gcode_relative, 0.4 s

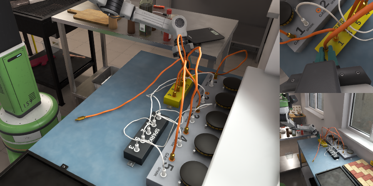R 868 296 68, 47 -39 -79, -64 -77 0, 13. Base. Camera 1153 -726 721, -37 70 -61, 88 48 1

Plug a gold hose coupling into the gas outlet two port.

G91 G1 X-0.2 Y-0.5 Z-4.3 A0.3 B-0.1 C0.0 S0.0
